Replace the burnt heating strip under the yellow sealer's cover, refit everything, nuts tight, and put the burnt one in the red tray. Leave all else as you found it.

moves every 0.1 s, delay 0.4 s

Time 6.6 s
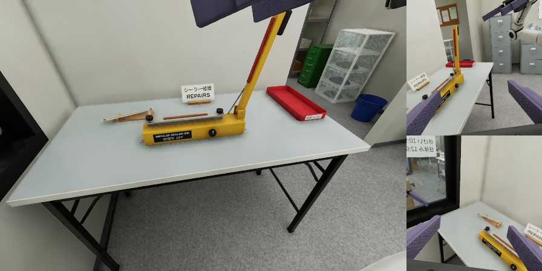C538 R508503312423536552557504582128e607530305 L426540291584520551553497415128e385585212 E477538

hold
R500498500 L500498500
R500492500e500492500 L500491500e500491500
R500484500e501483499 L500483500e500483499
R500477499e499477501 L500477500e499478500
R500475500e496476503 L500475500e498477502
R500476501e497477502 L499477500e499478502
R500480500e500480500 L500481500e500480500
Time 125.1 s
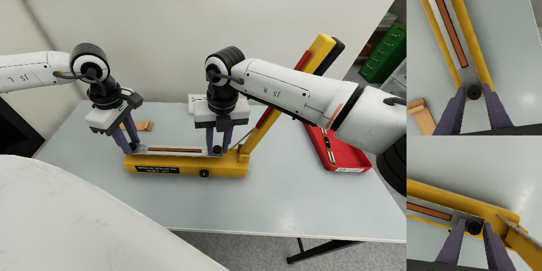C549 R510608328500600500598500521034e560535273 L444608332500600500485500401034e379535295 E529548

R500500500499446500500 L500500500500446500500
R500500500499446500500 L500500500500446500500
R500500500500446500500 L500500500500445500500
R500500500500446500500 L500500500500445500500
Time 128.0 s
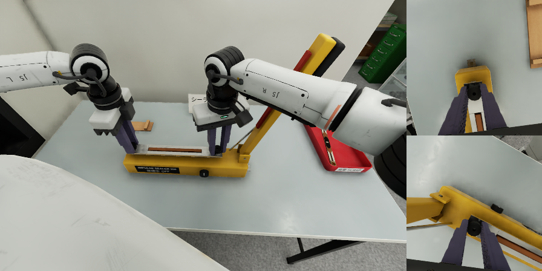C549 R510608328501600500404500471024e559536273 L444608332500600501506499600024e378534295 E529548

R501500500501554501500 L500500500500555501500
R501500500501554500500 L500500500500554501500
R501500500501555500500 L500500500500554501500
R501500500501555500500 L500500500500554501500
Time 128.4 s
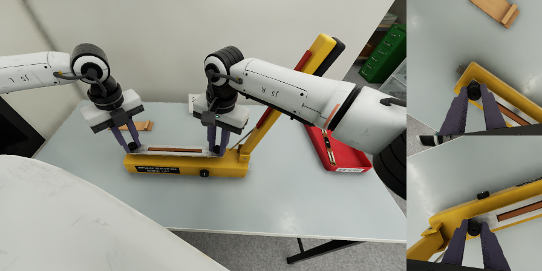C549 R510608328501600499419501558024e559536273 L444608332500600500583500556024e379536295 E529548

R501500500501554500500e503502500 L500500500501555500500
R501500499501554500500 L500500500501555500500
R501500499501554499500 L500500500501554500500
R501500499501554499500 L500500500501554500500
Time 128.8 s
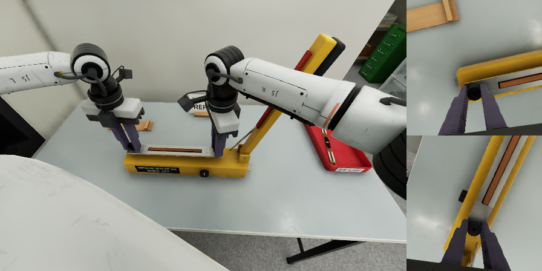C549 R510608329500600499488501599024e559535273 L444608332500600500597500478024e379536295 E529548

R501500499501554499500 L500500500501554500500
R501500498500554499500 L500500500501554500500
R501500498500555499500 L500500500501555500500
R501500498500555499500 L500500500501555500500
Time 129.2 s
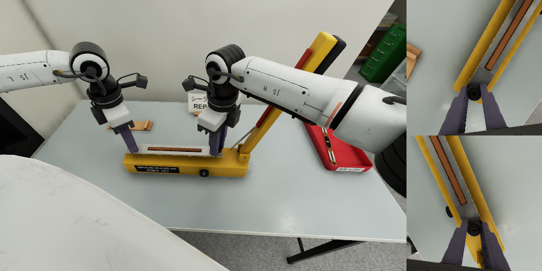C549 R509607329499600500564501576024e559535272 L444607332500600500550500413024e379535295 E529548

R500500498500554500500 L500500500501554500500
R500500498500554500500 L500500500501554500500
R500500498500554500500 L500500500500554500500
R499500498500554500500 L500500500500554500500
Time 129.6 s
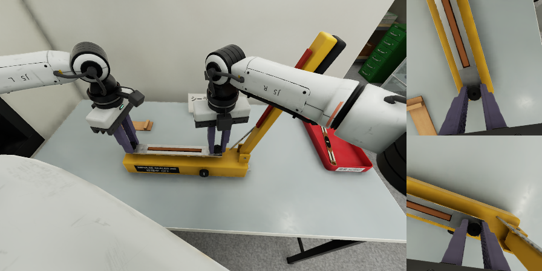C549 R510607329499600500600501504024e559535272 L444607332500600500470500405024e379536295 E529548

R499500499500554500500 L500500500500555499500
R499500499500554500500 L500500500500555499500
R499500499500554500500e501503500 L500500500500554500500
R499500499501554500500 L500500500500554500500
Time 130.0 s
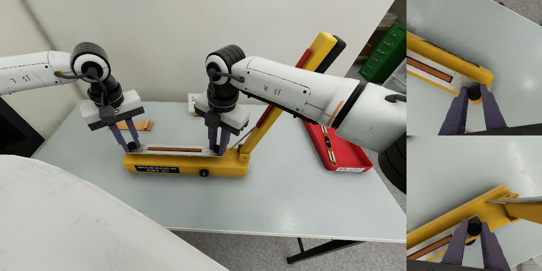C549 R510607329500600500571500430024e560534272 L444607332499600500410499457024e379537296 E529548

R499500499501550500510 L500500500500551499511
R499500500501531500500 L500500500500532500500
R499500500500511500500
hold
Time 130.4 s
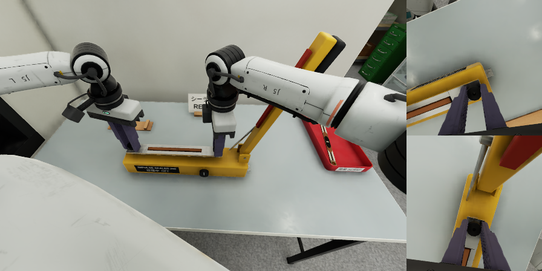C549 R510607329500600500507500400024e559535273 L444608332499600500404499527024e379537296 E529548

hold
hold
hold
hold
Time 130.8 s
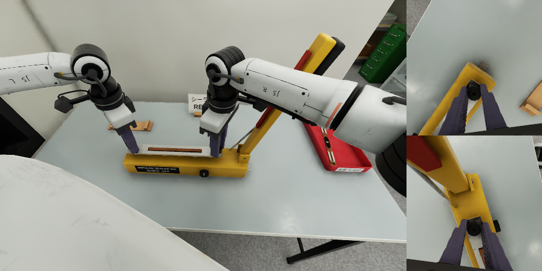C549 R510608328500600499451499413034e559535273 L444608332500600501435499576029e379536295 E529548

R500500500500478500500 L500500500500477500500
R500500500500455500500 L500500500500455499500
R500500500500446500500 L500500500500447499500
R500500500500446500500 L500500500499446500500
R500500500500446500500 L500500500500446500500
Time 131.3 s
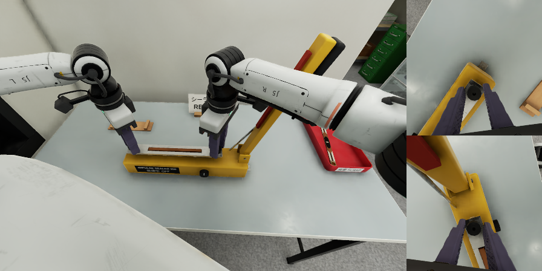C549 R510608328500600500451500413034e559535273 L444608332500600501435499576035e379536296 E529548

R500500500500446500500 L500500500500446500500
R500500500500445500500 L500500500500445500500
R500500500500445500500 L500500500500445500500
R500500500500446500500 L500500500500446500500
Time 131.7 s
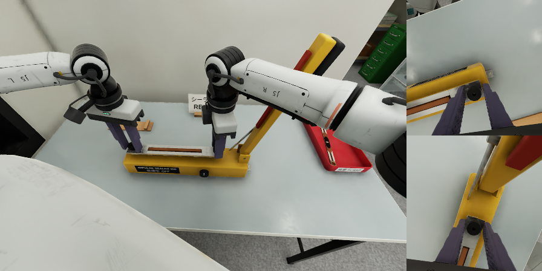C549 R510608329500600500523500403034e559535273 L444608332500600500401500512035e379536296 E529548

R500500500500446499500 L500500500500446500500
R500500500500446499500 L500500500500446500500
R500500500500446500500 L500500500500446500500
R500500500499446500500 L501500500500446500500
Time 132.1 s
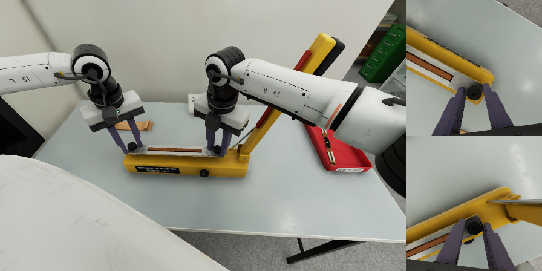C549 R510608328500600500587500451034e560536272 L444608332500600500424500435035e379536295 E529548

R500500500499446500500 L500500500500446500500
R500500500500446500500 L500500500500446500500
R500500500500445500500 L500500500500446500500
R500500500500445500500 L500500501501446500500
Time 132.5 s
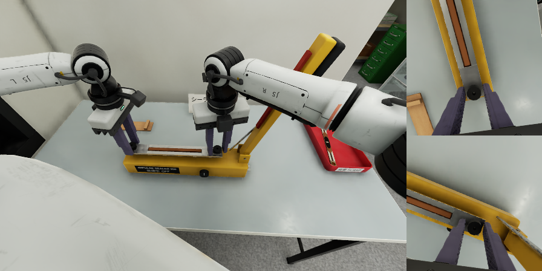C549 R510608328500600500595500530034e560536272 L444608332499600500495500400035e379537296 E529548

R500500500499446500500 L500500500501445500500
R500500500499446500500 L500500500500446500500
R500500500500446500500 L500500500500446500500
R500500500500446500500 L500500500500446500500
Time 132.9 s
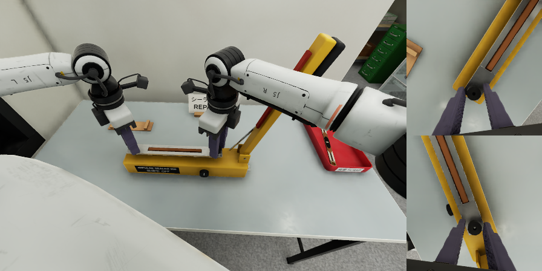C549 R510608328500600500543500590034e560536273 L444608332500600500570500428035e379537296 E529548

R500500500500446500500 L500500500500446500500
R500500500500446500500 L500500500500446500500
R500500500500446499500 L500500500500446500500
R500500500500446499500 L500500500500446500500
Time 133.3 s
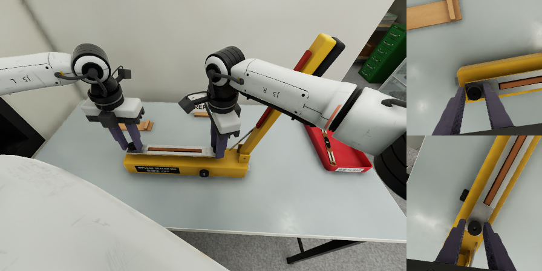C549 R510608328500600500463500593034e560536272 L444608332500600500600500502035e379537296 E529548

R500500500500445499500 L500500500500445500500
R500500501499445500500 L500500500500445500500
R500500501499450500500 L500500500500450500500
R500500500500469500500 L500500500500469500500
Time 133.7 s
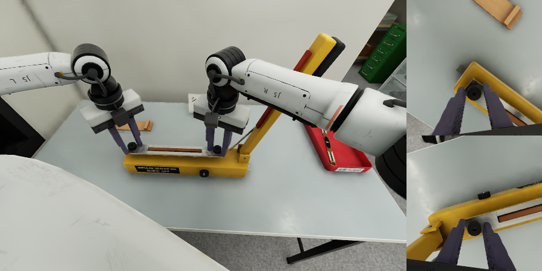C549 R510608328500600500407500536034e560536272 L444608332500600500567500575035e379536296 E529548

L500500500500489500500
R500500500500498500500
R500500500500500500466 L500500500500500500465
hold
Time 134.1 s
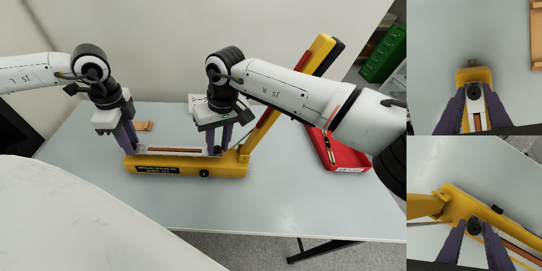C549 R510608329500600500409500459034e559536273 L444608332500600500493500600035e379536295 E529548

hold
hold
hold
hold
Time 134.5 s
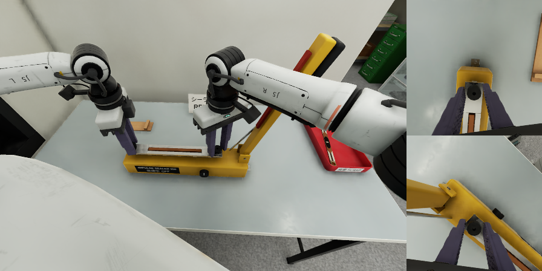C549 R510608329500600500414500449034e560536272 L444608332500600500483500598035e379536295 E529548

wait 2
R500500500500523500500 L500500500500523500500
R500500500500546500500 L500500500500546500500
R500500500500553500500 L499500500500554500500
R500500500500554500500 L499500500500554500500
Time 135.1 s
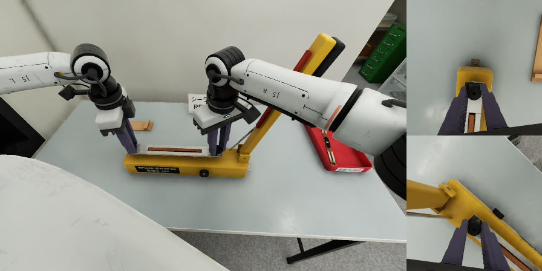C549 R510608329500600500414500450024e560536272 L444608332500600500483500598025e379536295 E529548

R500500500501554500500 L500500500500554500500
R500500500501554500500 L500500500500554500500
R500500500500554500500 L500500500500554500500
R500500500500554500500 L500500500500554500500
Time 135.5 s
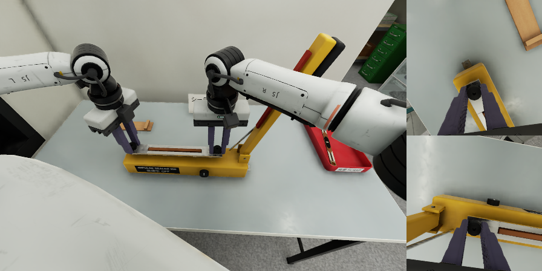C549 R510608328500600500401500511024e559536273 L444608332500600500546500589025e379536295 E529548

R500500500501554500500 L500500500500555500500
R500500500501555500500 L500500500500555500500
R500500500501555501500 L500500500500554500500
R500500500501554501500 L500500500500554500500
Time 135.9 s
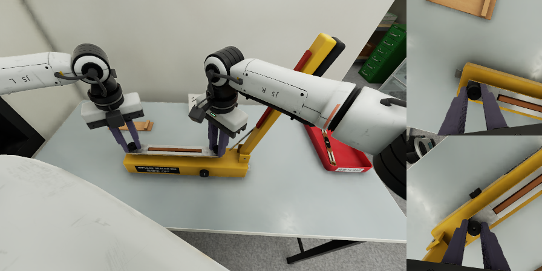C549 R510608329500600500441500580024e559536273 L444608332500600500596500528025e379536296 E529548

R500500499501554500500 L500500500500554500500
R500500499501554500500 L500500500500554500500
R500500499501554500500 L500500500500555500500
R500500499501554500500 L500500500500555500500
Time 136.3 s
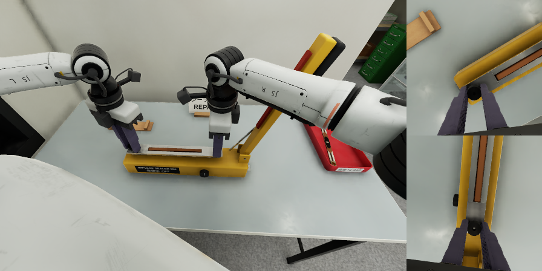C549 R510608329500600500519500598024e559535273 L444608332500600500586500448025e379536295 E529548

R500500499501554500500 L500500500500554500500
R500500499501554500500 L500500500500554500500
R500500499500554500500 L500500500500554500500
R500500499500555500500 L500500500500555500500
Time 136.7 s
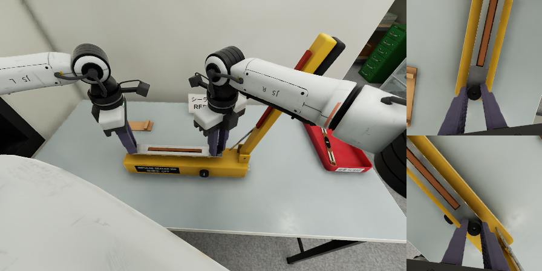C549 R510608329500600499585501553024e559535272 L444608332500600500520500402025e379536295 E529548

R500500500500556500500 L500500500500555500500
R500500500500554500500 L500500500500553500500
R500500500500541500500 L500500500500541500500
R500500500500489500500 L500500500500490500500
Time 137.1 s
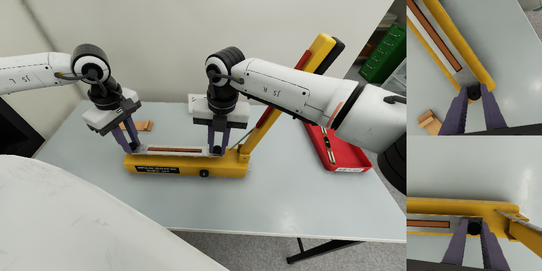C549 R510608329500600500597500476024e560535272 L444608332500600500443500418024e379536296 E529548

R500500500500476500500
L500500500500489500500
hold
hold
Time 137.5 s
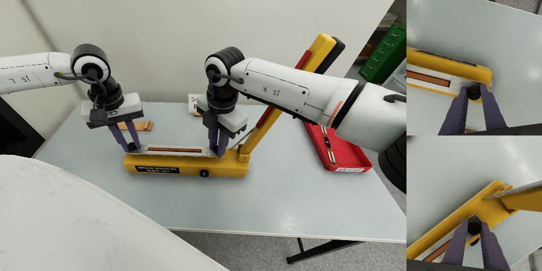C549 R510608329500600500567500426024e559534273 L444608332500600500407500463024e379536295 E529548

R500500500500521500500 L500500500500521500500
R500500500500544500500 L500500500500544500500
R500500500500556500500 L500500500500556500500
R500500500500554500500e502506500 L500500499500554500500
R500500500500534500500 L500500499500535500500
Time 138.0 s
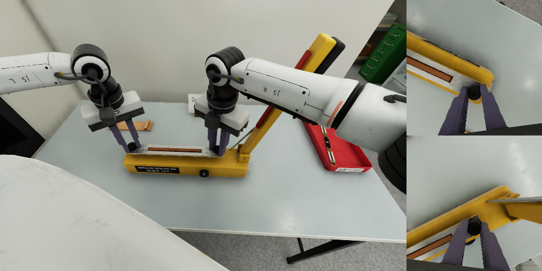C549 R510608329500600500579500439023e559534272 L444608332500600500415500448023e379536295 E529548

R501500500500513500500
hold
hold
R501500500500523500500
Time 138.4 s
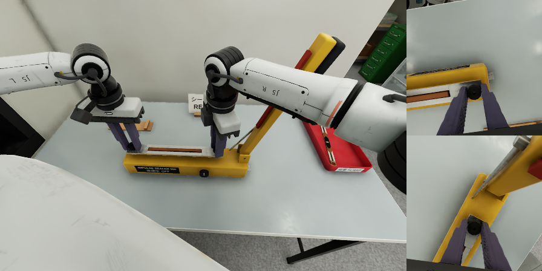C549 R509608328500600500530500405026e559535272 L444608332500600500400500505026e379536295 E529548

R501500500500542500500
R502500500500533500500
R500500499500514500500
hold
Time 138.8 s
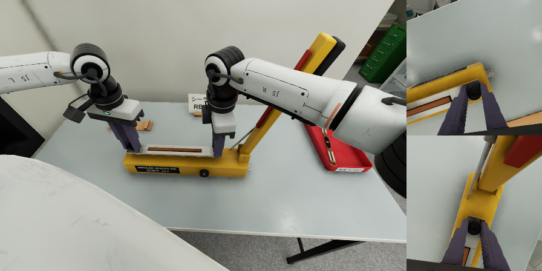C549 R509608329500600500510500400024e559535273 L444608332500600500403500525025e379536295 E529548

hold
L500500500500521500500
L500500500500538500500
L500500500500528500500
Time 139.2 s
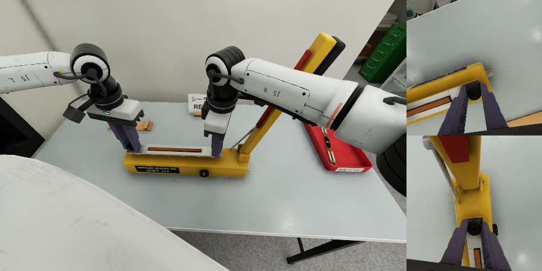C549 R510608329500600500471500404025e560535272 L444608332500600500403500525025e379536295 E529548

hold
hold
hold
R500500500500501500519 L499500499500502501520
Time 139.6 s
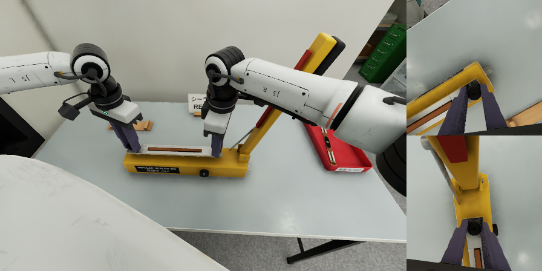C549 R510608329500600500470500405025e559535272 L444608332500600500414500551025e379536295 E529548

hold
L499500500500502500500
L500500500
hold
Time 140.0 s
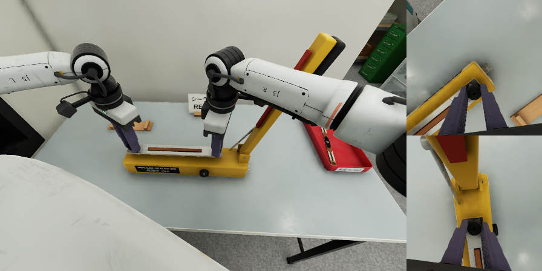C549 R510608329500600500470500405025e559535272 L444608332500600500418500557024e379536295 E529548

hold
R500494500500498500500 L500494500501499500500
R500483499500495500500 L500483500500495500500
R500476497501492500500 L498476500501491500500
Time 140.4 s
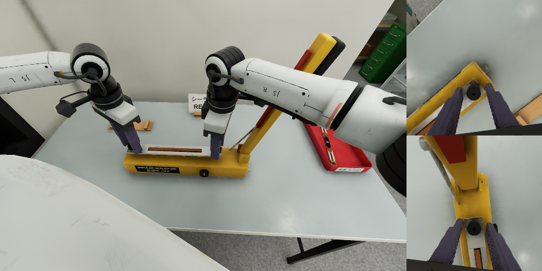C549 R510608329500600500469500405044e560535273 L444608332500600500418500558044e379536296 E529548

R499475493502489499500 L494476501502489499500
R499480486505487498500 L489480503504488499500
R498488478507487498500e525491494 L485487504507488498500
R498493474508487498500e527495493 L482492505509487497500
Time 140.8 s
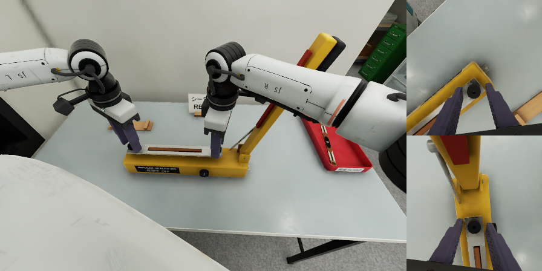C549 R510605328500600500472500404044e560533272 L444605332500600500417500555044e379535295 E529548

R498494473508487498500 L479493505509486497500
R497494473508487498500 L478493505508486498500
R497494473508487497500 L479493506509487498500
R497494475508487497500 L480494506509488498500
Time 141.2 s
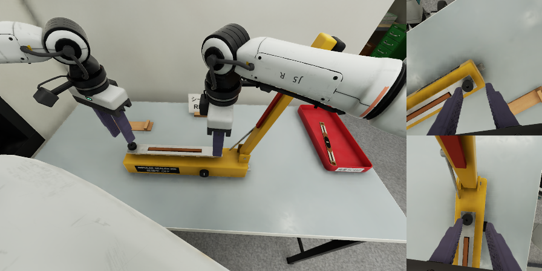C549 R509596323501600508490508401044e567528271 L440596333501600507408498540044e377516288 E529548

R498494476507488498500 L481494505508488498500
R499496482505491499500 L486496503505491499500
R499499492 L494498502
R499500499500499500500
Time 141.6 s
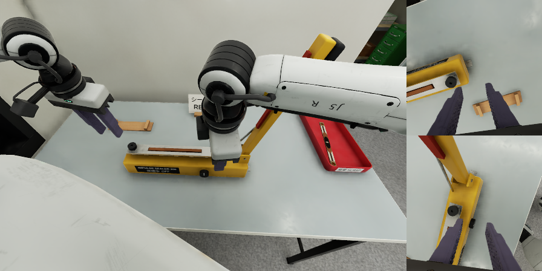C549 R508594311502598522510521403044e576525268 L430594336502598521402498520044e377503274 E529548

L500500500500500500500
hold
L500500500
hold
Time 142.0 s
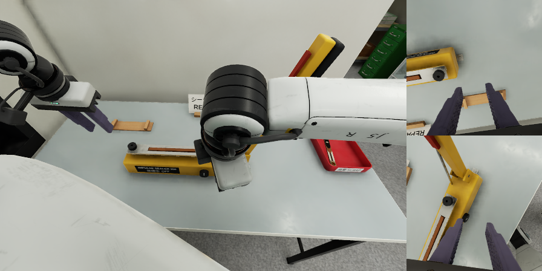C549 R508592304501595530523529407044e580522266 L425592337501596529400499507044e377499267 E529548

hold
hold
hold
hold
